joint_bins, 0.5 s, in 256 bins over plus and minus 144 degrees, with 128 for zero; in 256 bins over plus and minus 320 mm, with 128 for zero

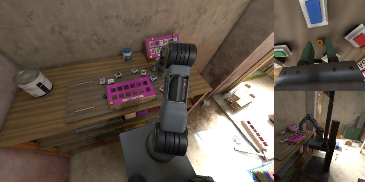R joints 25 44 84 0 51 -134, 542 -221 52, 1 0 -100, 95 32 1, 32. Torso joints 510. Base. Camera 9 145 677, 55 -17 -82, -30 -96 0

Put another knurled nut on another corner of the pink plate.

128 129 128 128 128 131 86 128 128 128 128
